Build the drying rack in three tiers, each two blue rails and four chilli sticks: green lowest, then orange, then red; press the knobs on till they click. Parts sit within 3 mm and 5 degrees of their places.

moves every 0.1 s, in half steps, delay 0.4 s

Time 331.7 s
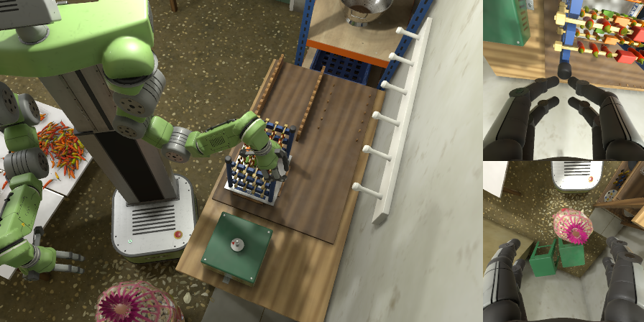C563 R358779302500600500599500514126t518426647i518574647m482574647r482426647e334745370 L529772378541591489525500597010t518513647i518486647m482487647r482515647e443763398

L496506498i500504499r500495500
L496512498t500496498i500506497m500504498r500497498
L496516498i500507497m500505497r500496498
L496522500t500490495i500515493m500514493r500488494
L498528498t500480488i500530482m500528483r500473484
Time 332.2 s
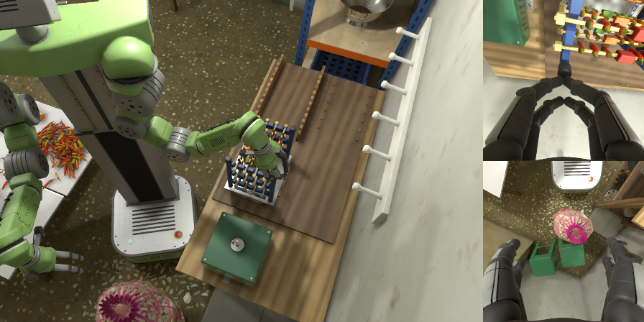C563 R358779302500600500599500514126t518426647i518574647m482574647r482426647e334745370 L529772378541591489525500597000t518506648i518492648m482494647r482508647e443763398

L498530498t500477486i500534478m500532479r500469480
L498530500i500533480
Lm500530480
hold
hold
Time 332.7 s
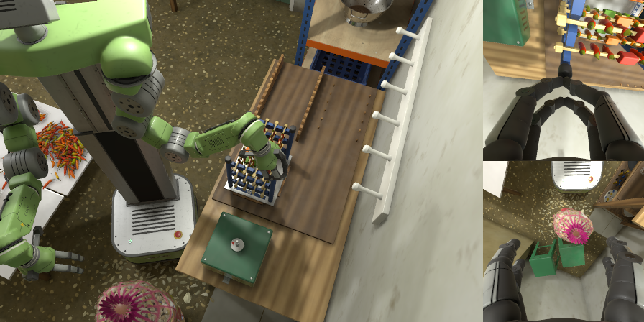C563 R358779302500600500599500514126t518426647i518574647m482574647r482426647e334745370 L529773377542590489525501597000t518504646i518494646m482496646r482507646e442764398

L498508502t501484490i500528484m500525484r500475485
L498490498t501505499i500503497m500500497r500498497
L500476486502504500500t500530501i500474501m500471501r500526501
L499466466500508498500t500536501i500463501m500461501r500536501
L500470434500516498500t500530501
L503476404500522498500
